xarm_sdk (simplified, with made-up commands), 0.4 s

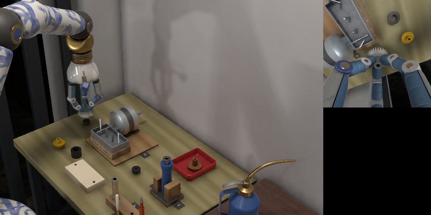R 493 293 124, 0 1 -100, -62 79 1, 8, tips 0 -11 146, 12 7 147, -10 6 146. Base. Camera -40 -891 950, 47 70 -55, 83 -56 0
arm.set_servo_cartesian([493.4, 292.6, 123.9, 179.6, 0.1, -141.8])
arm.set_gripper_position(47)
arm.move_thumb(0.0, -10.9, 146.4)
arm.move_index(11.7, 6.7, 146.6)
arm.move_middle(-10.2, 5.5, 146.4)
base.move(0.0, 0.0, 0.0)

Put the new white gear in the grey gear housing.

arm.set_servo_cartesian([524.0, 213.8, 119.8, 179.8, -0.2, -141.8])
arm.set_gripper_position(0)
arm.move_thumb(0.0, -2.2, 141.7)
arm.move_index(-0.1, -0.4, 139.7)
arm.move_middle(-0.2, 0.5, 140.4)
base.move(-0.1, 0.0, 0.0)
